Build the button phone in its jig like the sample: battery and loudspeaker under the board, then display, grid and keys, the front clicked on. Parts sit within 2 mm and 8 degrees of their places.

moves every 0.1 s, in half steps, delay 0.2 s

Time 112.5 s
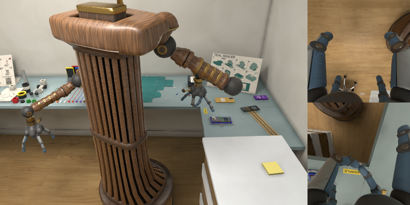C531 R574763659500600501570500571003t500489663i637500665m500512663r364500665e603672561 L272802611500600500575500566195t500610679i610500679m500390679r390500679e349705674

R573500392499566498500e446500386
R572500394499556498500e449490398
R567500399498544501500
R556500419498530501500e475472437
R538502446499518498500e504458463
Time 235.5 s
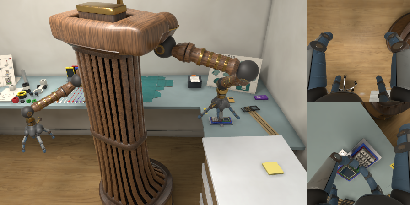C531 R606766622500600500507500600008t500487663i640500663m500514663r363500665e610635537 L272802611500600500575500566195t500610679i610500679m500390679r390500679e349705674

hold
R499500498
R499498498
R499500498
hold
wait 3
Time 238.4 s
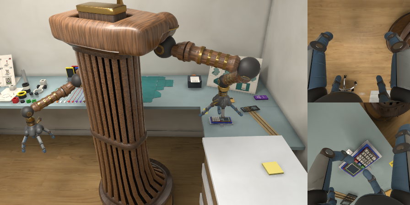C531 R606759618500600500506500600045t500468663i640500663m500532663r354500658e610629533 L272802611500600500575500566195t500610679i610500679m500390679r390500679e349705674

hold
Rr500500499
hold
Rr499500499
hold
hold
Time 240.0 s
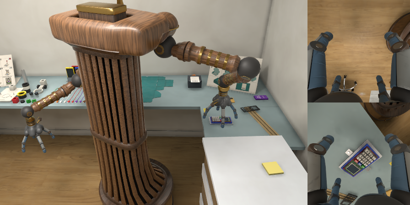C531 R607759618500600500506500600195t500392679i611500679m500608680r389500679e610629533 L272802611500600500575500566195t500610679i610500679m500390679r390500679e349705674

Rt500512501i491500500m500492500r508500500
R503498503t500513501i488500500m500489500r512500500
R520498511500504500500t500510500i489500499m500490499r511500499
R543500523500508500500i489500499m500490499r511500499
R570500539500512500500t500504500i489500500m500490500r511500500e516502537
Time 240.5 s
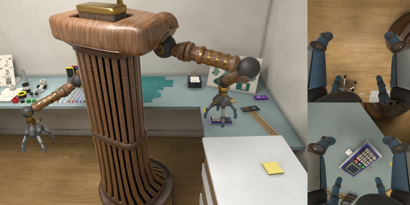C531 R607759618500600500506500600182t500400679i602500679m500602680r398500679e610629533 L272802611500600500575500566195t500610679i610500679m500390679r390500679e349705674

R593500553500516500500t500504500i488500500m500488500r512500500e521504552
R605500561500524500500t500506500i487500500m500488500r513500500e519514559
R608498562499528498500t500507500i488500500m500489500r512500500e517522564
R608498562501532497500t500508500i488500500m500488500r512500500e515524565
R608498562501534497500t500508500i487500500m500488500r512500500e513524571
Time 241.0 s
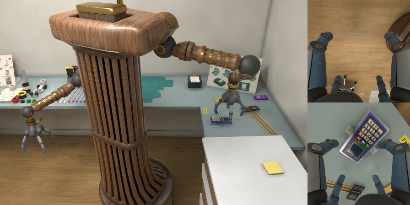C531 R628759630499600500520500598156t500409679i584500679m500585679r416500679e614631544 L272802611500600500575500566195t500610679i610500679m500390679r390500679e349705674

R607498560501532497500t500509500i488500500m500488500r512500500e512526578
R607498560501528497500t500509500i488500500m500488500r512500500e508526584
R599500557501522497500t500510500i488500500m500488500r512500500e505524587
R590498550501516497500t500509500i488500500m500488500r512500500e502520584
R563498534501510497500t500510500i495500500m500489500r505500500
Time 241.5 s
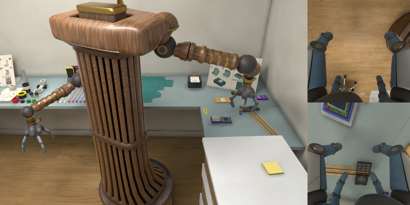C531 R658759647499600500548501588127t500422679i567500679m500568679r433500679e617638566 L272802611500600500575500566195t500610679i610500679m500390679r390500679e349705674

R537498519500506496500t500512500i495500500m500495500r505500500
R516500506t500512500i497500500m500496500r504500500
R503504501t500508500i499500500m500499500r501500500
R499504498t500501499i495500499m500494499r505500499
R499504498t500503500i499500500m500499500r501500500
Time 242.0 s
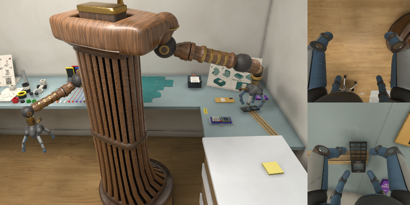C531 R673759656499600500556500583100t500437679i557500679m500556679r443500679e618642581 L272802611500600500575500566195t500610679i610500679m500390679r390500679e349705674

Rt500503500i498500500m500498500r502500500
Rt500504500i499500500m500499500r501500500
Ri500501500m500501500r500500501
Rt500502500r499500500
Ri501500500r499500500
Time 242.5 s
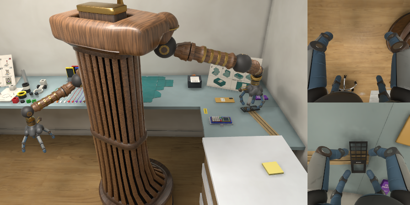C531 R673761656500600500556500583088t500445679i553500679m500553679r447500679e617643581 L272802611500600500575500566195t500610679i610500679m500390679r390500679e349705674

Rt500501500
hold
hold
hold
R497498499
R497496499
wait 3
R499506498
R499512498
R499516498
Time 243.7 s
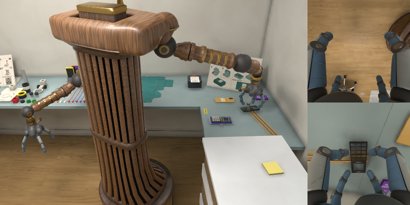C531 R673760655500600500556500583088t500446679i554500679m500554679r446500679e617643580 L272802611500600500575500566195t500610679i610500679m500390679r390500679e349705674

R499514498
R497512499
R497508499
hold
hold
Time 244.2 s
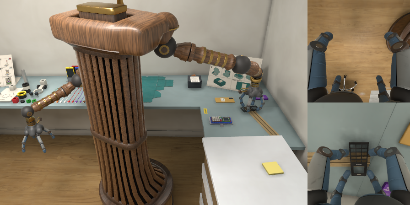C531 R673764655500600500556500583088t500446679i554500679m500554679r446500679e617646582 L272802611500600500575500566195t500610679i610500679m500390679r390500679e349705674

hold
Rt500505500i496500500m500495500r505500500
hold
Rt500505500i496500500
Rt500505500i496500500m500495500r505500500
Rt500505500i496500500m500495500r505500500
Rt500505500i496500500m501500500r500500501
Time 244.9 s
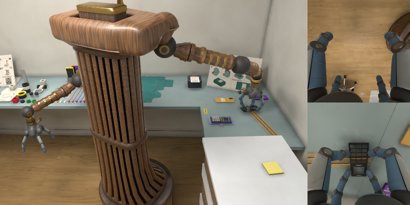C531 R673765655500600500556500583080t500451679i551500678m500550679r450500679e616646582 L272802611500600500575500566195t500610679i610500679m500390679r390500679e349705674

Rt500505500i500500501m500501500r499501500
Rt500502499i498500499m500496499r504501499
Rt500504498i494499498m499492498r508500498
hold
hold
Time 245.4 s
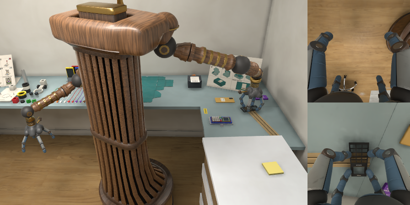C531 R673765655500600500556500583073t500456679i549501679m501549679r452500679e616646582 L272802611500600500575500566195t500610679i610500679m500390679r390500679e349705674

hold
R497488499r506502498
R495476498
R480468489500502500500e508472473
R459468476500504500500e508468453
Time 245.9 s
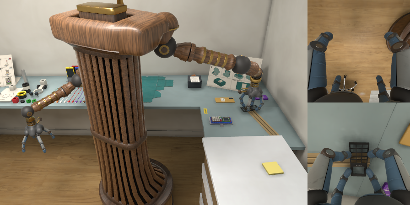C531 R673763655500600500556500583071t500456678i548502679m502546679r453498679e617646582 L272802611500600500575500566195t500610679i610500679m500390679r390500679e349705674

R433478462500506500500e504468430
R410492450501508502500e499474418
R396498443501512502500e494480415
R391498441501514502500e489480415
R389498441499516503500e486484423
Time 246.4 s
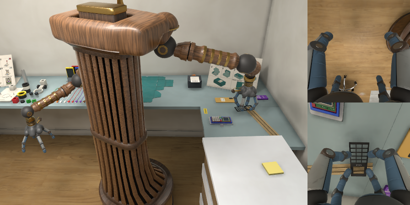C531 R656759646501600500561499580071t500456678i548502678m502546679r454498679e618638566 L272802611500600500575500566195t500610679i610500679m500390679r390500679e349705674

R391500441499516503500e483488427
R391500441499516503500e480492430
R392500442499514503500e477500433
R401498447501510502500e476502441
R414500453501508502500e478502451
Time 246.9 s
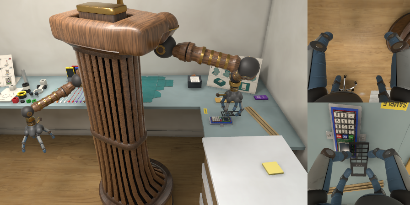C531 R626758630501600500572499570071t500456678i548502678m502546679r454498679e614633544 L272802611500600500575500566195t500610679i610500679m500390679r390500679e349705674

R440500467
R466502482499502503500
R486506493
R497510497498500501500
R502508499
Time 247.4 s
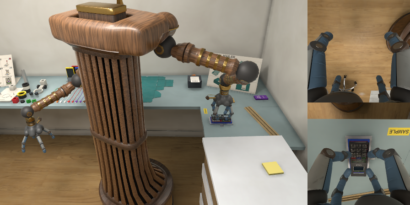C531 R609759621500600501575499566071t500456678i547502678m502546679r454498679e608634532 L272802611500600500575500566195t500610679i610500679m500390679r390500679e349705674

R500506500
hold
hold
hold
hold
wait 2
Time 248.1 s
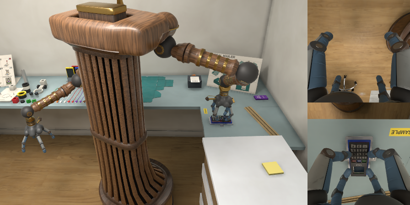C531 R609760621500600500575500566071t500456678i547502678m502546679r454498679e608635533 L272802611500600500575500566195t500610679i610500679m500390679r390500679e349705674

hold
R500500500t500503499i496498499
R502502499500498500500m498495499r504502499
R502504499t500502499
R500504500m498496499
R498504501
R499504498i497498500
R501502497i497498499r503502499
R503502497t500502500
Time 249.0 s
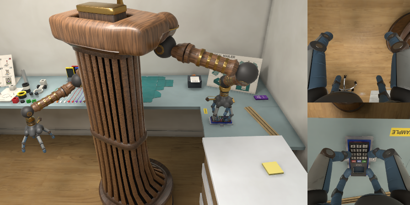C531 R609761621500600500575500567071t500456678i548502678m502546679r454498679e608636533 L272802611500600500575500566195t500610679i610500679m500390679r390500679e349705674

R502502499
R499500503
R497498503
R495498502
R495500498
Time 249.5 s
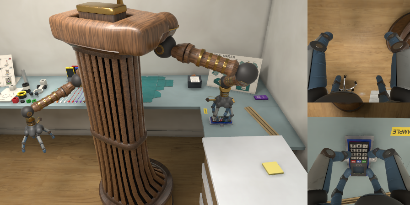C531 R610762621500600500575500567071t500456679i548502678m502546679r454497679e608637533 L272802611500600500575500566195t500610679i610500679m500390679r390500679e349705674

R496500495
R498500496
R501500497
R500500500
hold
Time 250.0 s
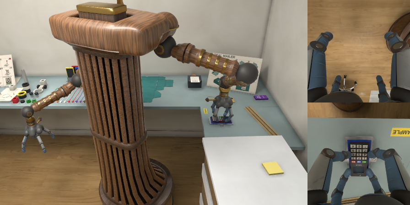C531 R609762621500600500575500567071t500456679i547503678m502546679r453498679e608637533 L272802611500600500575500566195t500610679i610500679m500390679r390500679e349705674

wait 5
R500502500
hold
hold
Rm498497499
R500502500t500499500i500498500m498499500r501503500
Rt500494500i503498500m498504500r496503500
Rt500491500i506498500m498507500r493503500
Rt500491500m498508500r493502500
Rt500494500r494501500
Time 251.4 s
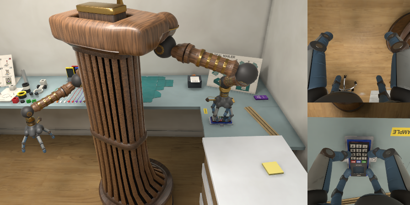C531 R610763621500600500575500567075t500453679i549501678m501547679r452499679e608637533 L272802611500600500575500566195t500610679i610500679m500390679r390500679e349705674

Rt500498500r498500500
hold
Rm500499500
Rm500499500
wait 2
R499488498t500505500i495500500m500495500r505500500
R499478498t500511500i490500500m500489500r511500500
R502478499500500496500t500512500i489500500m500488500r512500500
